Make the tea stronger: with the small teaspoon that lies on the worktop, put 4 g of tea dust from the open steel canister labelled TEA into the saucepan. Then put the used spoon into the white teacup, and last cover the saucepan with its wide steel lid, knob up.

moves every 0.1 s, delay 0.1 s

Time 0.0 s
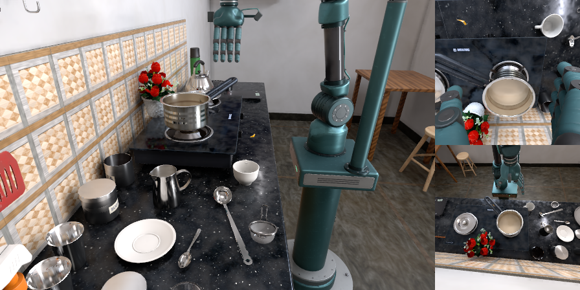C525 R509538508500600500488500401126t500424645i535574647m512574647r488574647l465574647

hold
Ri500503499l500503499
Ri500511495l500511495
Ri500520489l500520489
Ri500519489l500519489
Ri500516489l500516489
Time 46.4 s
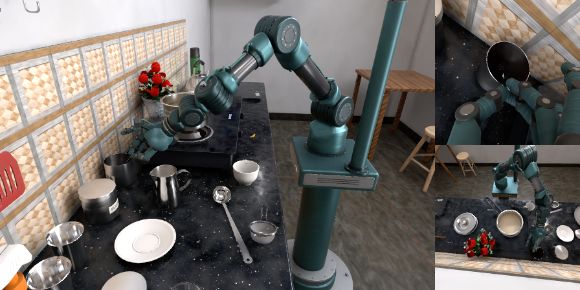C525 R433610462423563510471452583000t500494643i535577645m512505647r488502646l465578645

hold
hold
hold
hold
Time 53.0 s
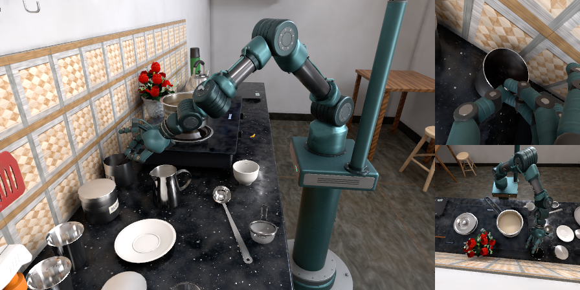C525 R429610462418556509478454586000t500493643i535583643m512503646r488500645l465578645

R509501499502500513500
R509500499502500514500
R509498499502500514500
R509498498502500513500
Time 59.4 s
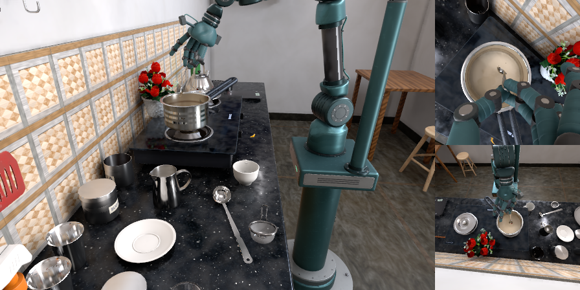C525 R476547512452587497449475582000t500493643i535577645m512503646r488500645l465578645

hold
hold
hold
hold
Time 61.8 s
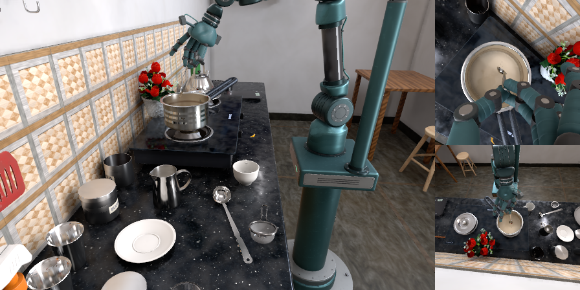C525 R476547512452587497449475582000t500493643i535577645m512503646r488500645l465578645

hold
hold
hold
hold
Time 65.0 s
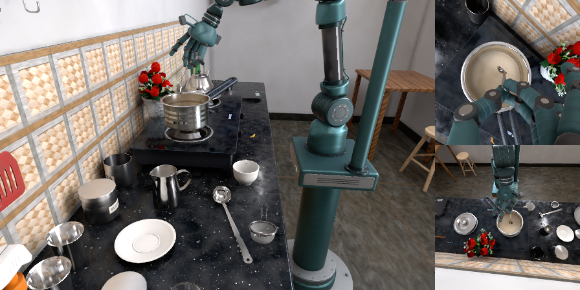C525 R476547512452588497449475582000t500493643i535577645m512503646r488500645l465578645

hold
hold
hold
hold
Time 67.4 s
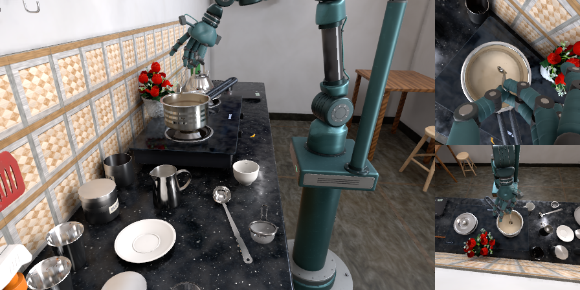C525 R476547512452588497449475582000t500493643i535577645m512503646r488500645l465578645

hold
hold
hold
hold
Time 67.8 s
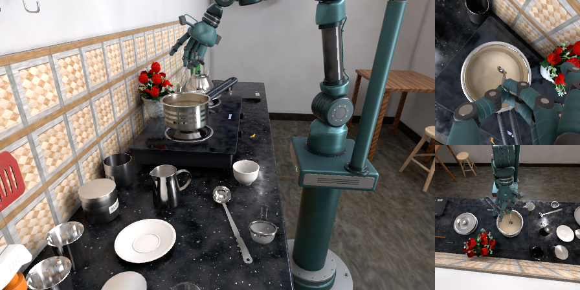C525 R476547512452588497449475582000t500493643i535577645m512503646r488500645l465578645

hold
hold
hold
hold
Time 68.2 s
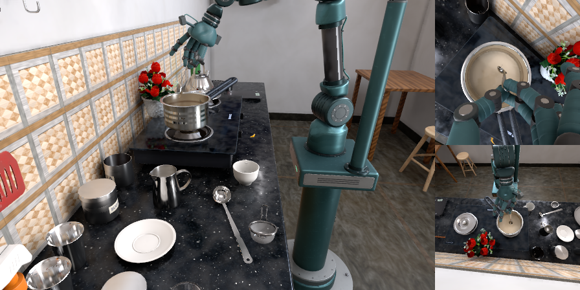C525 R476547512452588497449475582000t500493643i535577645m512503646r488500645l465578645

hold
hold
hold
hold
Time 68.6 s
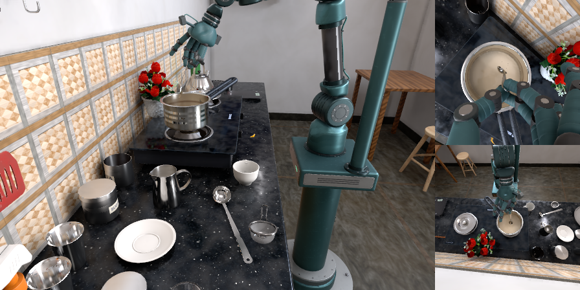C525 R476547512452588497449475582000t500493643i535577645m512503646r488500645l465578645

hold
hold
hold
R498497496500502499500
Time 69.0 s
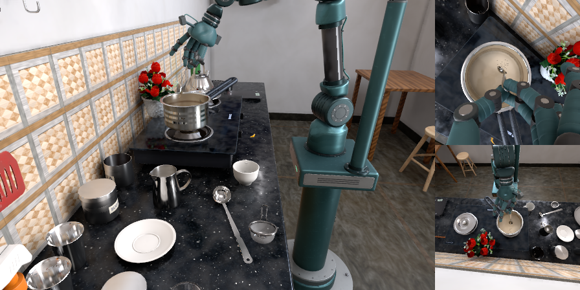C525 R475547512452587497449475582000t500493643i535577645m512503646r488500645l465578645

R495494490500506499500
R490490481501511498500
R486487474501514497500
R480489467501512498500
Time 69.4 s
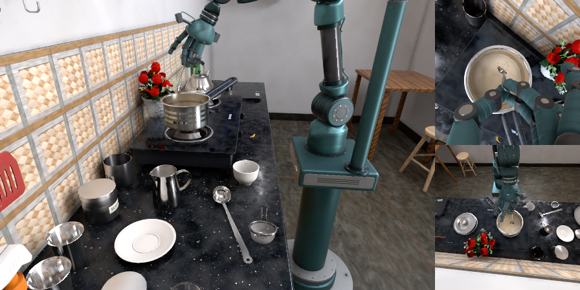C525 R473543507454589503458475587000t500493643i535577645m512503646r488500645l465578645

R474494464501507501500
R468501461501502503500
R466506461501499505500
R465513461501497505500
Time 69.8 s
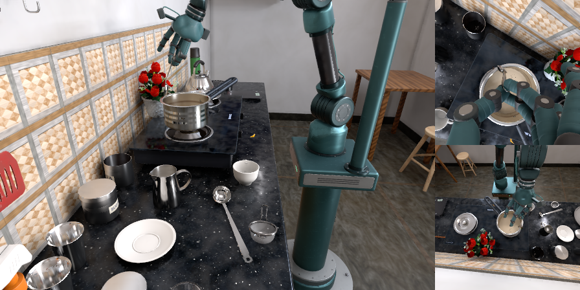C525 R461542492453588507466474590000t500493643i535577645m512502646r488500645l465578645

R467518463501496504500
R469526466501496503500
R471531469500497502500
R474536471500497500500
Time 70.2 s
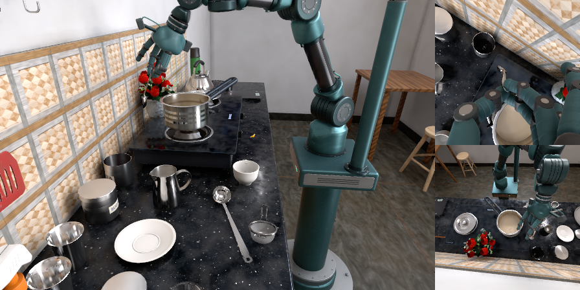C525 R447550477448585506463471588000t500493643i535577645m512502646r488500645l465578645

R475540473
R476542474499498500500
R476543475499497499500
R478542477
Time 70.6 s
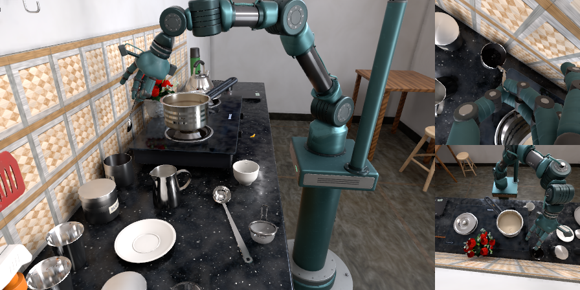C525 R437567465449586504460472587000t500493643i535577645m512502646r488500645l465578645

R481543479500498499500
R488540486499498499500
R494540494499499498500
R499538499
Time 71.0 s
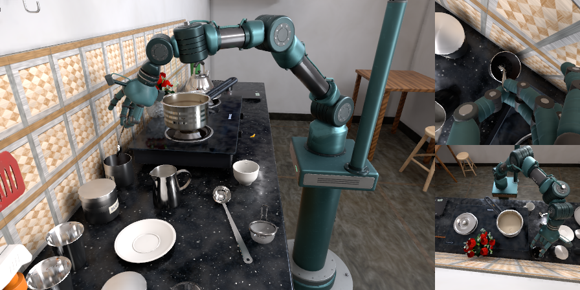C525 R430583458451587503457473586000t500493643i535577645m512502646r488500645l465578645

R500538500500500498500
R500531501
R500524501
R500517500500500502500
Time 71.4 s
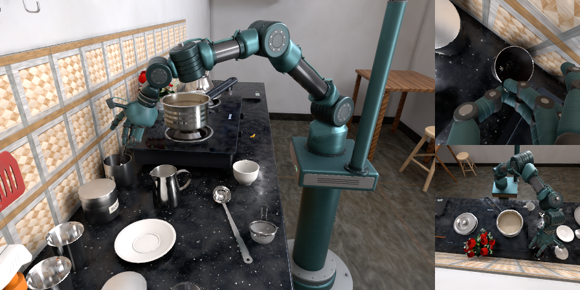C525 R430600458453588503456474586000t500493643i535577645m512502646r488500645l465578645

R500515500500500504500
R501511499501500508500
R502508500501500512500
R502507500502500513500
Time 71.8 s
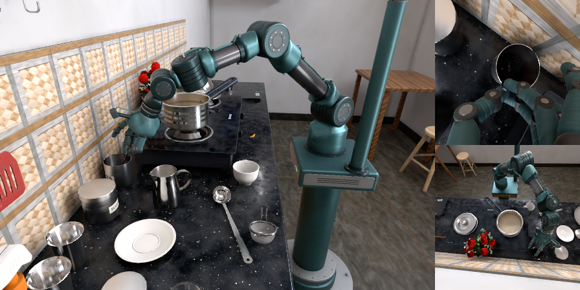C525 R430605458448585503458471586000t500493643i535577645m512502646r488500645l465578645

R500508502502500513500
R498508503502500513500
R497507505502500513500
R497507506502500512500
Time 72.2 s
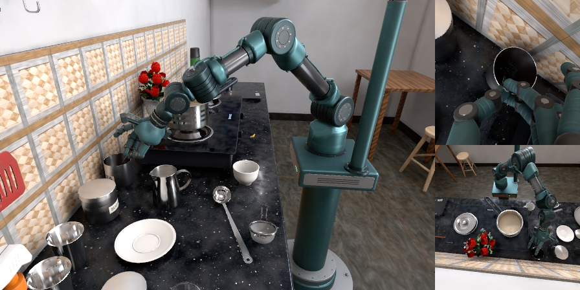C525 R429608459431572505465460585000t500493643i535577645m512502646r488500645l465578645

R498506506501500511500
R502504505501500511500
R506502504502500512500
R508502502502500513500
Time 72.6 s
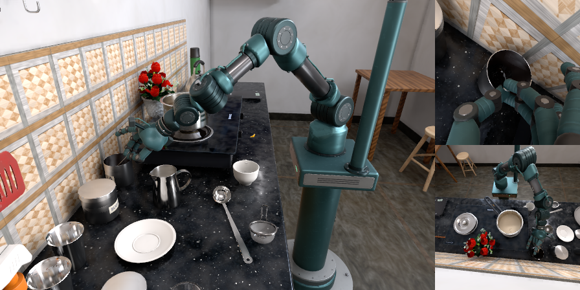C525 R429610461420560506472453584000t500493643i535577645m512502646r488500645l465578645

R509501501502500514500
R510500500502500514500
R509498499502500514500
R509497499502500513500
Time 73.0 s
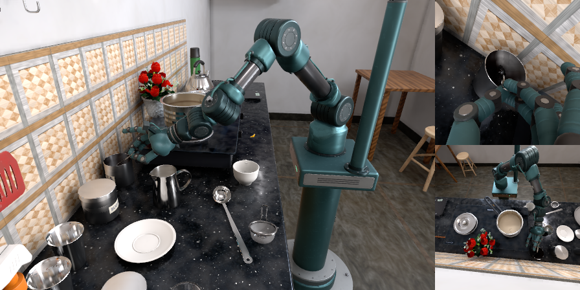C525 R433610462410543508482447582000t500493643i535577645m512503646r488500645l465578645

R508496499502501513500
R508493499502501513500
R508489498502500513500
R509483498501500511500
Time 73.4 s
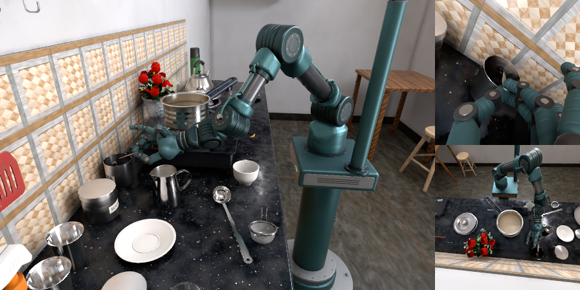C525 R436608461404527509491442581000t500493643i535577645m512503646r488500645l465578645

R509476499501500509500
R510470500
R512466502501501503500
R516463507500502502500
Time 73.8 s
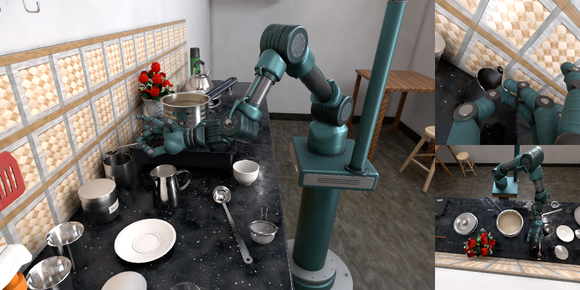C525 R440596461401515509498440580000t500493643i535577645m512502646r488500645l465578645

R519463511500502501500
R521460512500502501500
R522460512500502500500
R522462513500503500500
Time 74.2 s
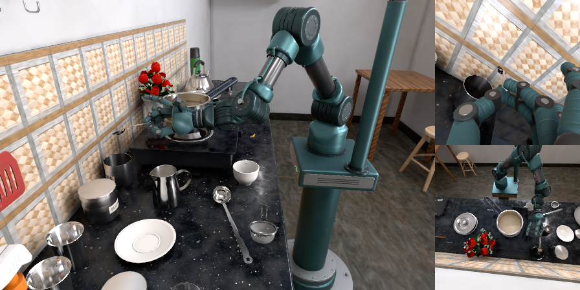C525 R449580465402513511501440580000t500493643i535577645m512502646r488500645l465578645

R522465514
R524469515500503501500
R526472517500503501500
R527478519500503500500
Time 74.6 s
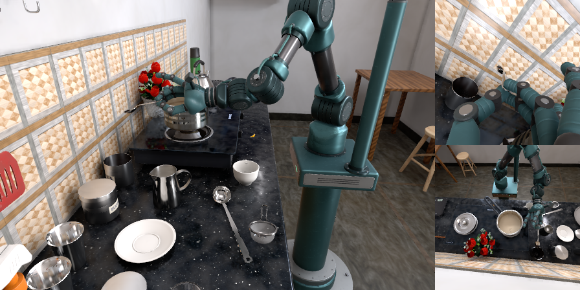C525 R457567470402513514504440580000t500493643i535577645m512502646r488500645l465578645

R528482522500503499500
R530487524500504499500
R532492526500504499500
R534496527500504499500
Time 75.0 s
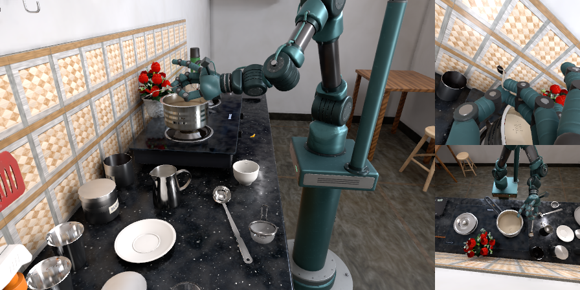C525 R471559481403514519508440580000t500493643i535577645m512502646r488500645l465578645

R534499528500505499500
R534500529500505499500
R532500529499504498500
R525497522498501493500
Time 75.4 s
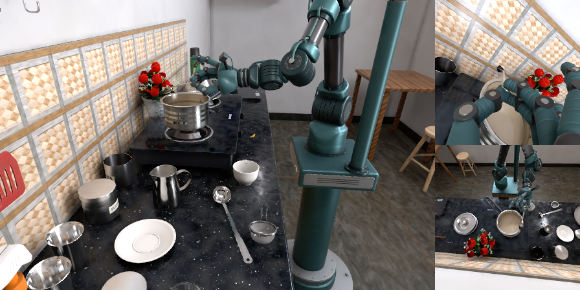C525 R484558492404515524511440579000t500493643i535577645m512502646r488500645l465578645

R517495516497499487500
R508492509495496481500
R503490505494494478500
R499488503495493477500
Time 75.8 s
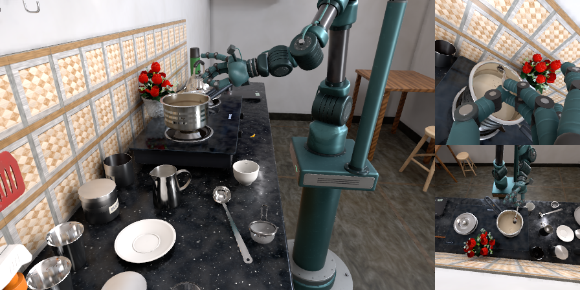C525 R492556499409535521497444583000t500493643i535577645m512502646r488500645l465578645

R496489504495492477500
R491488505495492477500
R488487506496492477500
R485488506497492477500
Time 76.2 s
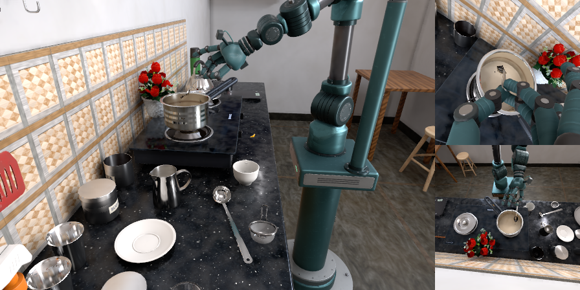C525 R490552501424564508471455584000t500493643i535577645m512502646r488500645l465578645

R483489507498492477500
R484490507498493479500
R487492506498495482500
R490494504498496487500
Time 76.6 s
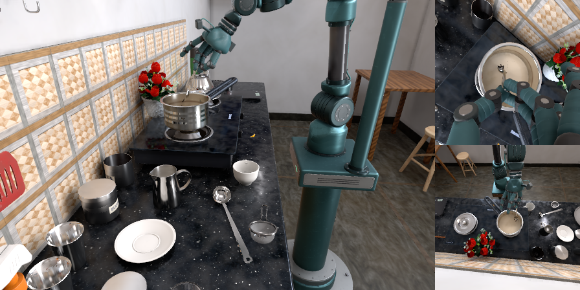C525 R484548503445583500452468582000t500493643i535577645m512502646r488500645l465578645

R493497503499497492500
hold
R500500500
hold
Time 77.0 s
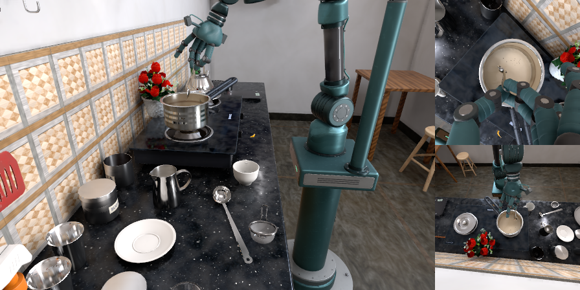C525 R482546504456590497445476580000t500493643i535577645m512502646r488500645l465578645

hold
hold
hold
hold
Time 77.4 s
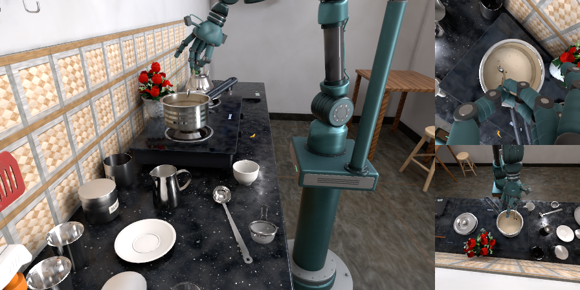C525 R482546504456590497445476580000t500493643i535577645m512502646r488500645l465578645

hold
hold
hold
hold
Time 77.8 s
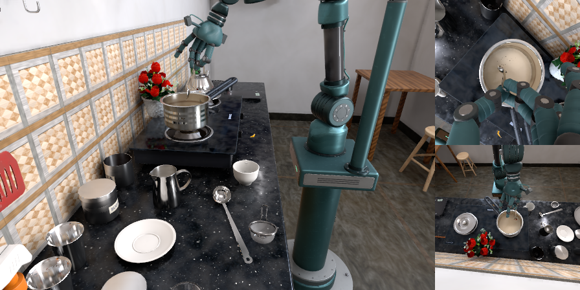C525 R482546504456590497445476580000t500493643i535577645m512502646r488500645l465578645

hold
hold
hold
hold
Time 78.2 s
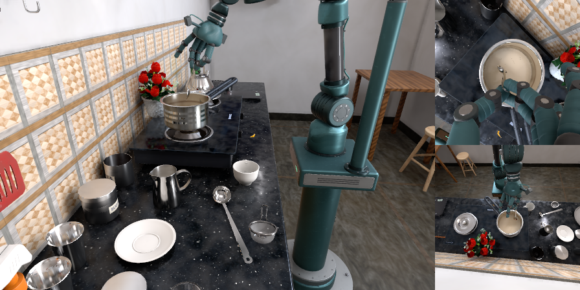C525 R482546504456590497445476580000t500493643i535577645m512502646r488500645l465578645

hold
hold
hold
hold
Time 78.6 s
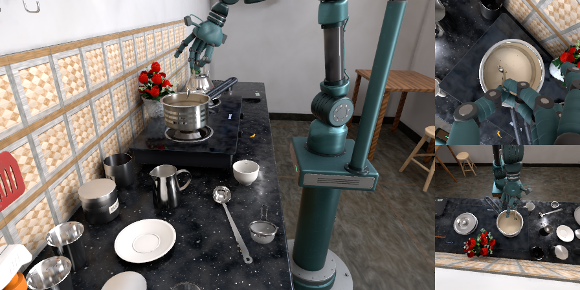C525 R482546504456590497445476580000t500493643i535577645m512502646r488500645l465578645

hold
hold
hold
hold
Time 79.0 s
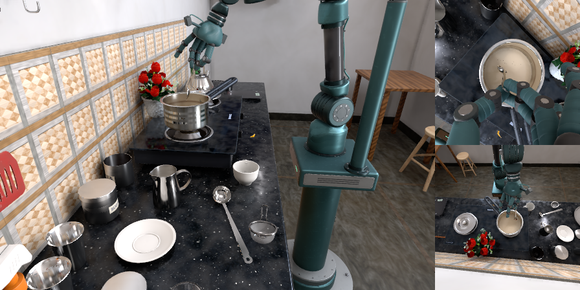C525 R482546504456590497445476580000t500493643i535577645m512502646r488500645l465578645

hold
hold
hold
hold
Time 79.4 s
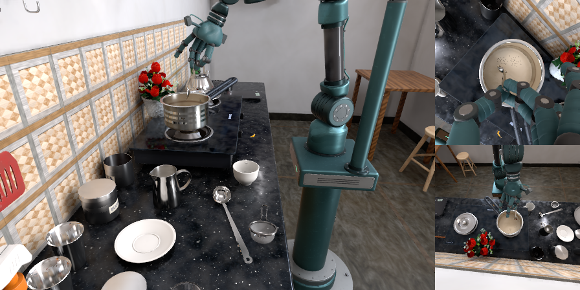C525 R482546504456590497445476580000t500493643i535577645m512502646r488500645l465578645

R499500500
R496498499500503500500
R491495498500506499500
R482490496500511499500
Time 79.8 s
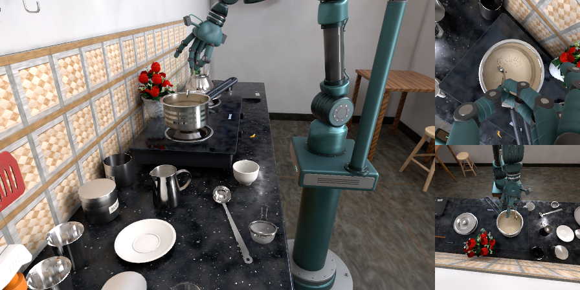C525 R481546504456590497446476581000t500493643i535577645m512502646r488500645l465578645

R475487493500515499500
R471489486501514500500
R468493479501511502500
R465500471501505504500
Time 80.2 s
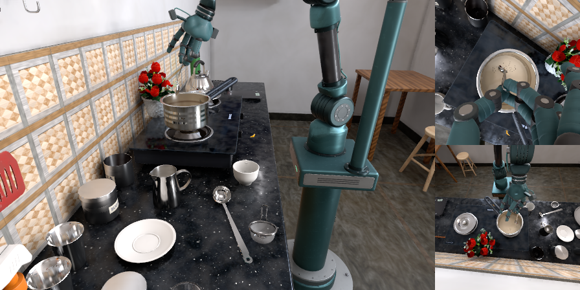C525 R472541501457590505461477589000t500493643i535577645m512502646r488500645l465578645

R463506464501499505500
R464512462502497505500
R466517464501497505500
R468525468501496503500
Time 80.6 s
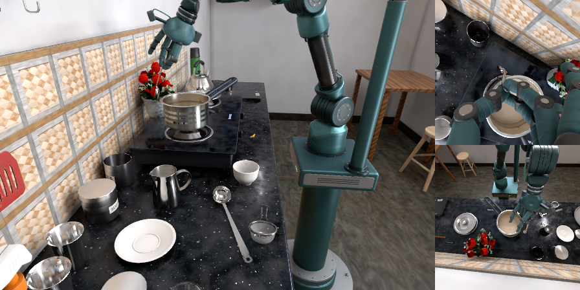C525 R455544485452587508465472589000t500493643i535577645m512502646r488500645l465578645

R470531473500496502500
R472540476500497501500
R474544480500497500500
R475546481499497499500
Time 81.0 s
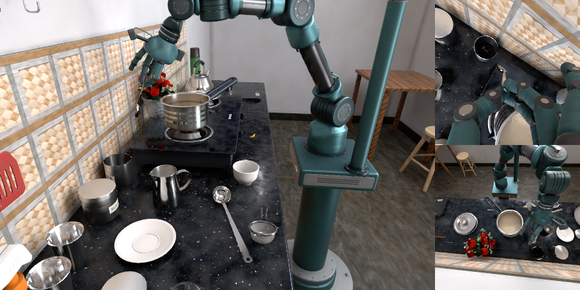C525 R442559474450586506461471587000t500493643i535577645m512502646r488500645l465578645

R475546482499497499500
R478546484m500483490
R483545488500498499500
R491542493499499498500
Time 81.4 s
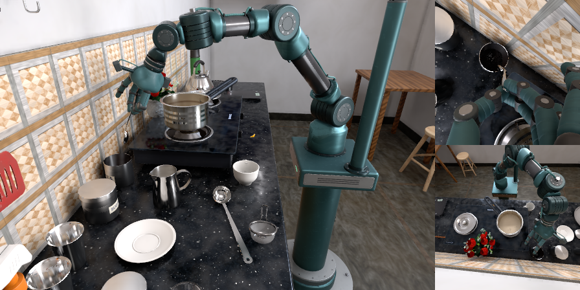C525 R433578467451587504458472586000t500493643i535577645m512502646r488500645l465578645

R496540498
R499538500499500499500
R500536500500500498500
R500529501
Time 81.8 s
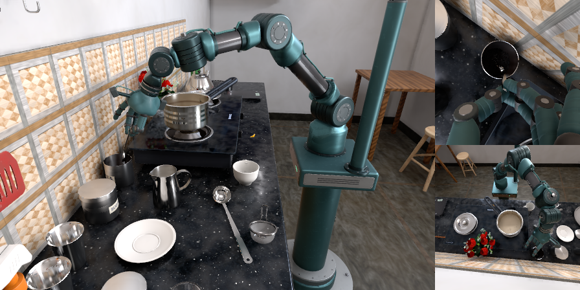C525 R431595466453588503456474586000t500493643i535577645m512502645r488500645l465578645

R500522500500500500500
R501515500500500504500
R502512499501500507500
R502509500501500510500
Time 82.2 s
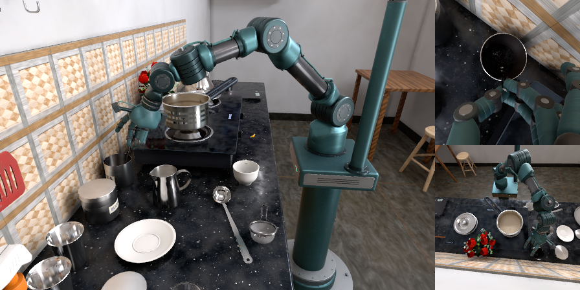C525 R431604466451587503457473586000t500493643i535577645m512502645r488500645l465578645

R501508500502500512500
R500508499502500513500
R499508498502500514500
R496507497502500513500
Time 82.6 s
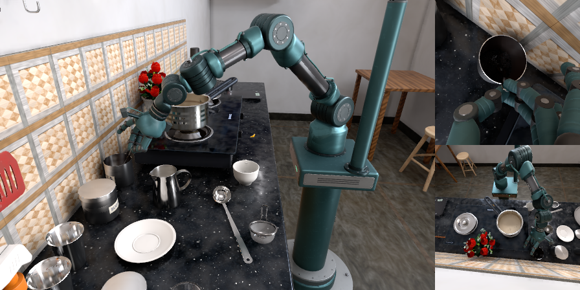C525 R431607465439579505462465585000t500493643i535577645m512502645r488500645l465578645

R495507495502499512500
R497506494502500511500
R499505494501500512500
R503504495501500513500
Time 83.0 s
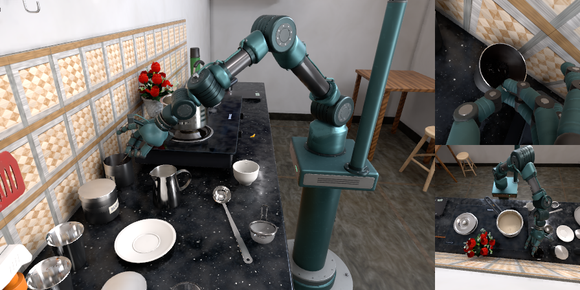C525 R429610463425565507469456584000t500493643i535577645m512502645r488500645l465578645

R507502496502500513500
R509500497502500513500
R509500497502500514500
R509499498502500514500
